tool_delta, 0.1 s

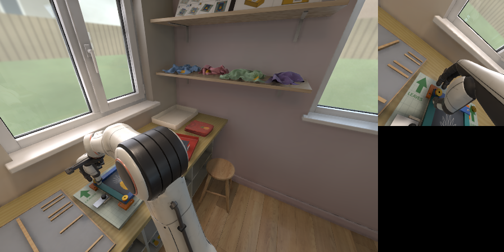R -468 586 504, 1 100 1, -86 0 51, 37, tips 22 38 176, 34 95 178, 8 96 178, -14 57 94, -30 56 84. Base. Camera 1452, 0 49 87, 100 0 0

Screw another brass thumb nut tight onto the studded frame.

R500500500500501480499t500500500i500500500m500500500r500500500l500500500 B500500500
